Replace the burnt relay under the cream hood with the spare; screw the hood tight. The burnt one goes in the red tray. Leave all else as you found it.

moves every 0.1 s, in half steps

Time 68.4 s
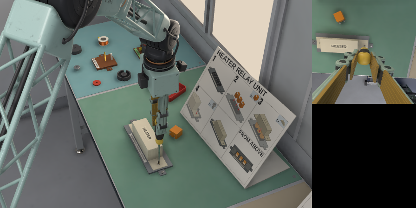C542 R499754506500600500539500408031e456595425

R497502500500420500500
R497502500500420500500
R499502499500420500500
R499502499500420500500
R499502499500422500500
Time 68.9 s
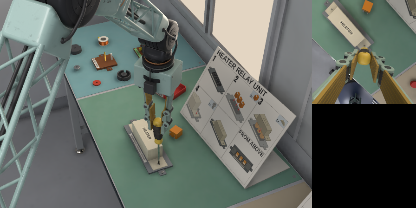C542 R499754505500600500593500462031e456594425

R499502499500422500500
R499502499500420500500
R500502497500420500500
R500502497500420500500
R500504497500420500500
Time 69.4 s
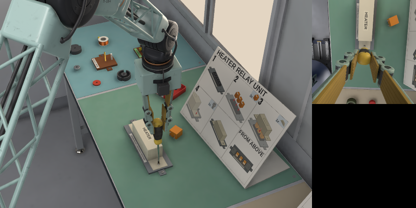C542 R499754505500600500593500538031e456594424

R501502499500420500500
R501502499499422499500
R501502499499420499500
R501502499500420500500
R503502497500420500500
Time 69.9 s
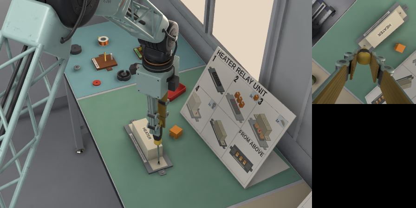C542 R499754504500600500540500592031e456594424

R501502499500420500500
R501502499499420499500
R503502500499422499500
R503502500500420500500
R503502500500422500500
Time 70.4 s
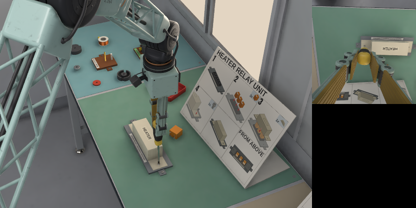C542 R499754504500600500464500593031e456594424

R503502500500432500500
R503502500500444500500
R501502501500468500500
R500502500
hold
